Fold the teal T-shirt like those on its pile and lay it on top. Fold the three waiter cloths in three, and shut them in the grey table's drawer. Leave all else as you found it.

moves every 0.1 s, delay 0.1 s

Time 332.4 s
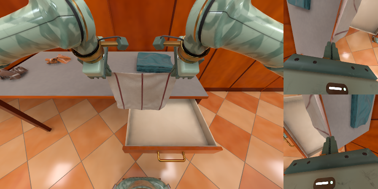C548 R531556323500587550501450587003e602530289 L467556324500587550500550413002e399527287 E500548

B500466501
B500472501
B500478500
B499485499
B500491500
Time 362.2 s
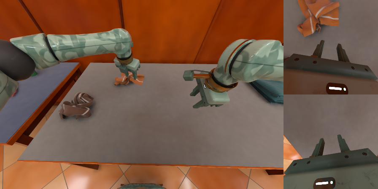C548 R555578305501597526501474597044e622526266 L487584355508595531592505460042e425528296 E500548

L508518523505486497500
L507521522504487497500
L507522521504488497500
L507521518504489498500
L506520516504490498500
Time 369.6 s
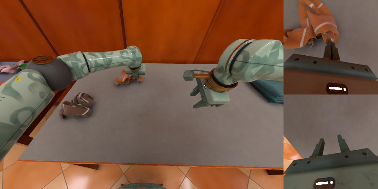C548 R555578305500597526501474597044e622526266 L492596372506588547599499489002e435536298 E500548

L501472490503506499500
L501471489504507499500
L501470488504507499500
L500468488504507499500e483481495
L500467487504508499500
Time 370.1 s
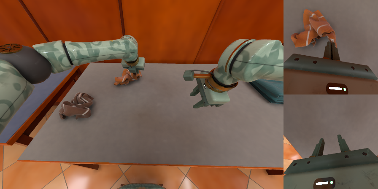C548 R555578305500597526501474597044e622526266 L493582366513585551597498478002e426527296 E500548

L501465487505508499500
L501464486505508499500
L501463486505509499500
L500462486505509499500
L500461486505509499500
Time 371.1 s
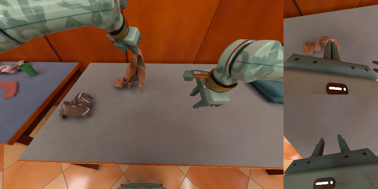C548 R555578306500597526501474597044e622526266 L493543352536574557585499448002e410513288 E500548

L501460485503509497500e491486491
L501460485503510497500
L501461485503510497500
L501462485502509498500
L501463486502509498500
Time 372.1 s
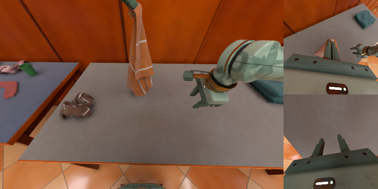C548 R555578306500597526501474597044e622526266 L494504338560564549564498423002e405503282 E500548

L501471488502507498500
L501473489502507498500
L501474489502506498500
L501475490502506498500
L500477491502505498500
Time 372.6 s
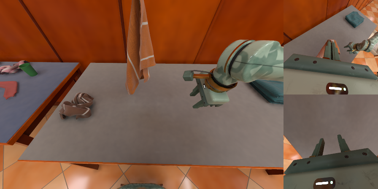C548 R555578306500597526501474597044e622526266 L495489331568560542554499416002e407500281 E500548

L500479492502505498500
L501482492502505498500
L501484493501504499500
L500490496
L500496498
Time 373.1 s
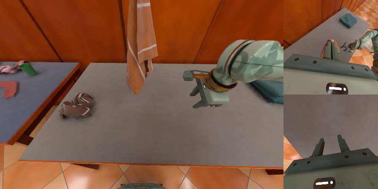C548 R555578306500597526501474597044e622526266 L495481328572558539548500412002e409497280 E500548

hold
hold
hold
L500500499501501500500
hold
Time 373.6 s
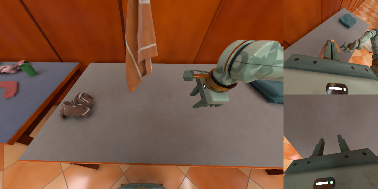C548 R555578306500597526501474597044e622526266 L495480328572558539548500412002e409497280 E500548

hold
hold
L500499499
hold
hold
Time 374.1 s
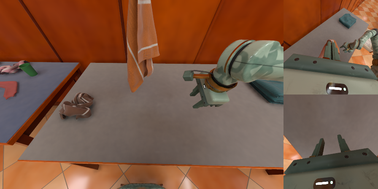C548 R555578306500597526501474597044e622526266 L495480328572557539547500412002e409497280 E500548

hold
hold
hold
hold
hold
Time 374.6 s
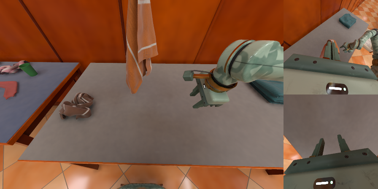C548 R555578306500597526501474597044e622526266 L495480328572557539547500412002e409497280 E500548

hold
hold
hold
hold
hold
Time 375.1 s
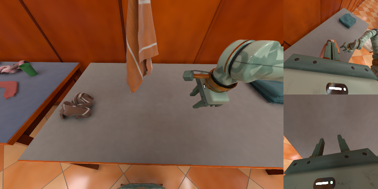C548 R555578306500597526501474597044e622526266 L495480328572557539547500412002e409497280 E500548

hold
hold
hold
hold
hold
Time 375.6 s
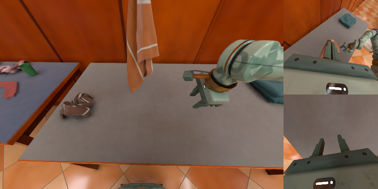C548 R555578306500597526501474597044e622526266 L495480328572557539547500412002e409497280 E500548

hold
hold
hold
hold
hold
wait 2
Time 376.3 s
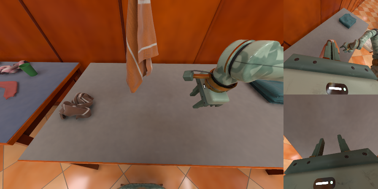C548 R555578306500597526501474597044e622526266 L495480328572557539547500412002e409497280 E500548

hold
B494498499
B483493498
L501498497500500500500 B469487497
L502497494 B457482497
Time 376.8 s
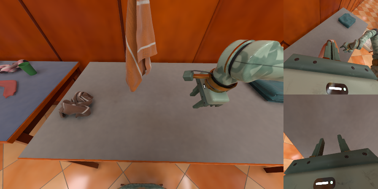C548 R555578305501597526501474597044e623526265 L495481328572557538547500412002e409497279 E500548

B448479496
B445478495
B446479495
B451481495
B460484496
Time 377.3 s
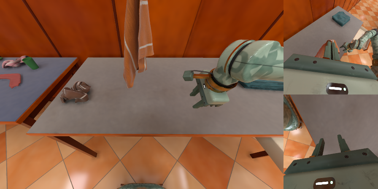C548 R554578306500596526501474596044e622526266 L495480328572557539547500412002e409497280 E500548

B473489497
B488495499
hold
hold
hold
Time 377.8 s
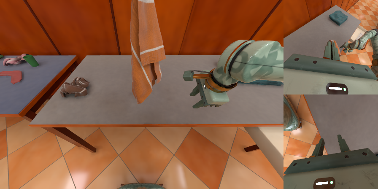C548 R555578305500597526501474597044e623526265 L495481328572557539547500412002e409497279 E500548

hold
hold
hold
hold
hold
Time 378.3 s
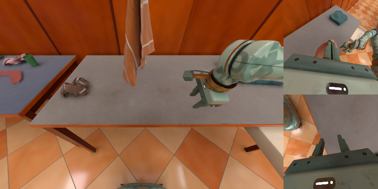C548 R555578306500597526501474597044e622526266 L495481328572557539547500412002e409497280 E500548

hold
hold
hold
hold
hold
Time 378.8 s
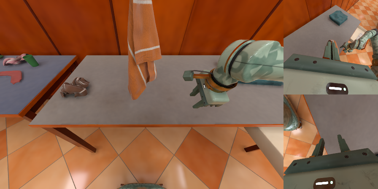C548 R555578306500597526501474597044e622526266 L495480328572557539547500412002e409497280 E500548

hold
hold
hold
hold
hold
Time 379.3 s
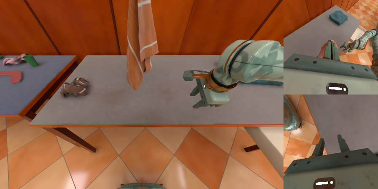C548 R555578306500597526501474597044e622526266 L495481328572557539547500412002e409497280 E500548

hold
hold
hold
hold
hold
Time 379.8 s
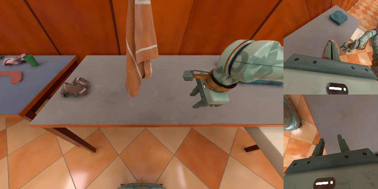C548 R555578306500597526501474597044e622526266 L495481328572557539547500412002e409497280 E500548

hold
hold
hold
hold
hold
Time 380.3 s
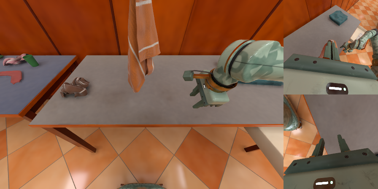C548 R555578306500597526501474597044e622526266 L495481328572557539547500412002e409497280 E500548

hold
hold
hold
hold
hold
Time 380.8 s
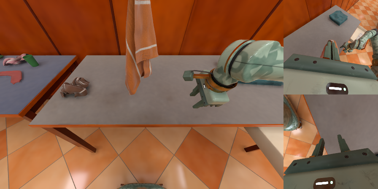C548 R555578306500597526501474597044e622526266 L495481328572557539547500412002e409497280 E500548

R499497501501501503500 L500499500500498500500
R497494503501501505500 L500499502500495500500
R496493503501501507500 L500499502500494500500
R495493504501502508500 L500499502500493500500
R495492505502502509500 L499499503501492500500
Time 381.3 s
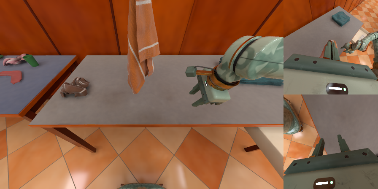C548 R553576307492596527506473596044e624527264 L495480329569558544554500416002e409496279 E500548

R494490505502502509500 L499499504501491500500
R494490506502502510500 L499499505500491500500
R493489506503502512500 L500499505500490500500
R493489506503503513500 L500499505500489500500
R493488506503503513500 L500499505500488500500
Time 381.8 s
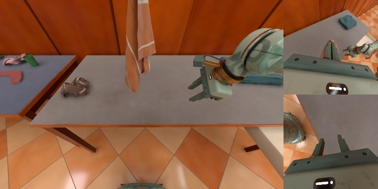C548 R550571310475591532515471594044e627530259 L495480332560558556568500427002e410492277 E500548

R492487508503503513500 L499499505500487500500
R492487508502503514500 L499499506501487499500
R492486508502503514500 L499499506501487500500
R491486508503503515500 L499499507500487500500
R491486508504503515500 L500499507500486500500
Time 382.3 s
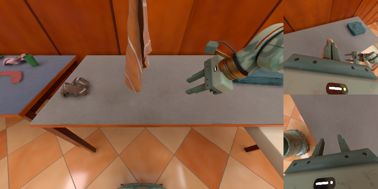C548 R545564315456581538527472592044e630532255 L494481336546557568583500444002e413487274 E500548

R492486508503503515500 L499499507501486500500
R491485508503503516500 L499499506500486500500
R491486509503503516497 L499499507500485500500
R491486509503503516500 L500500507500485500500
R491486508503504516500 L500499507501486500500
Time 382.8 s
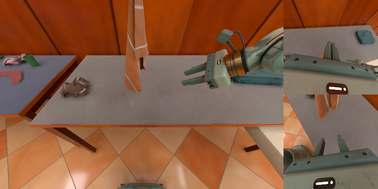C548 R541557320438564545540477589041e631536252 L494481340526558577595500468002e421482272 E500548

R491485508503504515500 L499499506501486500500
R491486508503503515500 L499499506500486500500
R491486508503503515500 L499499506500487500500
R492487507503503514500 L499499506500487500500e519498502
R491487507503503514500 L499499506500487500500
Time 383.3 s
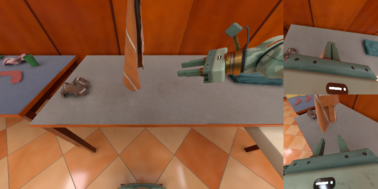C548 R536550324426544552551485585041e632538251 L494480344507557582600500491002e430478271 E500548

R492488507503503513500 L499500506500488500500
R493489506503502513500 L500500505501489500500
R493489505503502512500 L500499505501489500500
R493490505502502511500 L499499505500490500500
R494490505502502510500 L500499504500491500500
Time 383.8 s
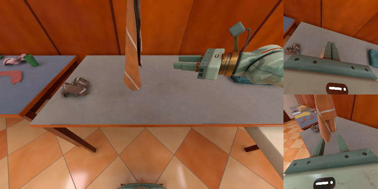C548 R532545328421524556557493582041e631541252 L494481347491558581599500511002e441478271 E500548

R495491505502502509500 L499500504500491500500
R495492505502502508500 L500499503501492500500
R495493504501502508500 L500499502501493500500
R496493503501502507500e499504503 L499499502501494500500
Re499501502
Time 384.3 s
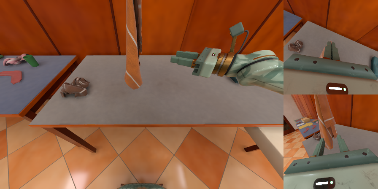C548 R530541330421511560560500580041e630544254 L493481349480557580597500525002e448478270 E500548

hold
hold
hold
hold
hold
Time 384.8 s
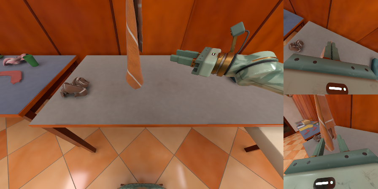C548 R529540330421510560560500580041e630544254 L493480349479557580597500525002e449478270 E500548

hold
hold
hold
hold
hold
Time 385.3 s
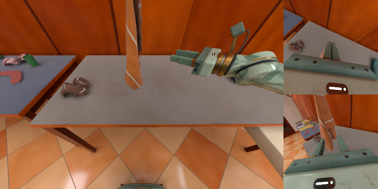C548 R529540330421510560560500580041e630544254 L493480349479557580597500525002e449478270 E500548

hold
hold
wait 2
R494500499500501500497
R490500499500504500496
R487500500501506501500
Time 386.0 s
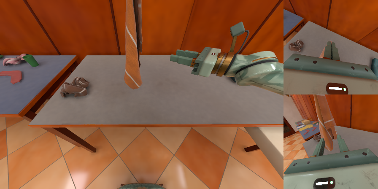C548 R528541330421510561561500579037e629546255 L493480349479557580597500525002e449478270 E500548

R486499500501507501497
R485499500501508501500
R483499501501509501500
R482500501501509501500
R481500501501510501496
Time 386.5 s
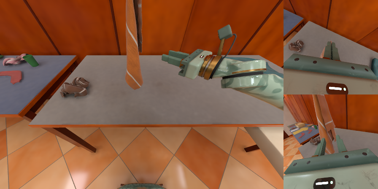C548 R520540331431508571572500570034e621558265 L493480349479557580597500525002e449478270 E500548

R481500502501511501500
R481500503501511501500
R481501503501511501500
R482501503501512501500e463515522
R483501504501512501500e462514520
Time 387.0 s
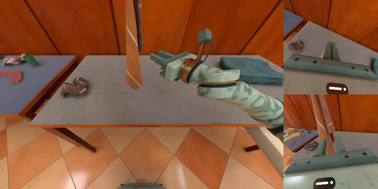C548 R510541332445506583584500555030e604568277 L493480349479557580597500525002e449478270 E500548

R484500505501511500500
R485501508500507500500
R486500512
R488500517
R489501520
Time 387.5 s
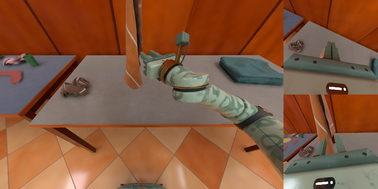C548 R502541337456505590590500544030e590572283 L493480349479557580597500525002e449478270 E500548

R490501521
R492500521e494493506
R494500519e495493505
R495500515e496495504
R497500508
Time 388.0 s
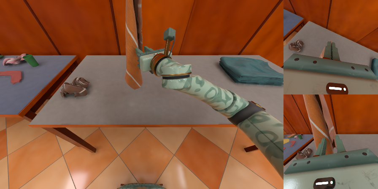C548 R498542349456505590590500544030e587569286 L493481349479557580597500525002e449478270 E500548

hold
hold
R500499499
hold
hold
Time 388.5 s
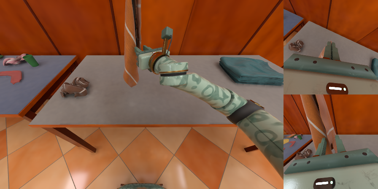C548 R498542350456505590590500544030e586569286 L493481349479557580597500525002e449478270 E500548

hold
hold
hold
hold
hold
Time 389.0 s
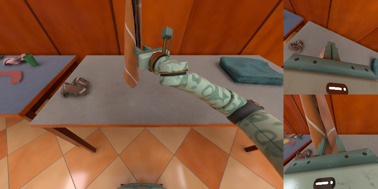C548 R498542350456505590590500544030e586569286 L493481349479557580597500525002e449478270 E500548

hold
hold
hold
hold
hold
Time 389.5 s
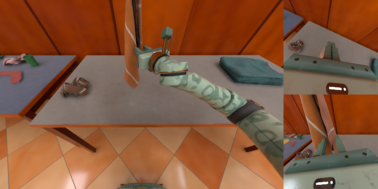C548 R498542350456505590590500544030e586569286 L493481349479557580597500525002e449478270 E500548

hold
hold
hold
hold
hold
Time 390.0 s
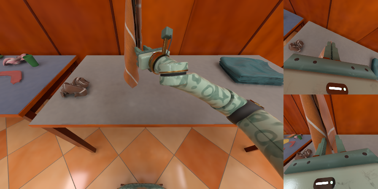C548 R498542350456505590590500544030e586569286 L493481349479557580597500525002e449478270 E500548

hold
hold
hold
R500499499500500500488
hold
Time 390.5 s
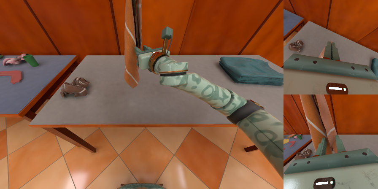C548 R498542350456505590590500544018e586569286 L493481349479557580597500525002e449478270 E500548

hold
hold
R500499500500500500491
hold
R500499499500500500493
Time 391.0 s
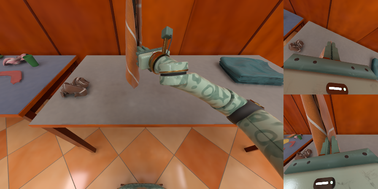C548 R498542350456505590590500544007e586569286 L493481349479557580597500525002e449478270 E500548

hold
hold
hold
hold
hold
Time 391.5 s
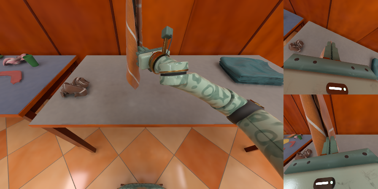C548 R498542350456505590590500544002e586569286 L493481349479557580597500525002e449478270 E500548

hold
hold
hold
hold
hold
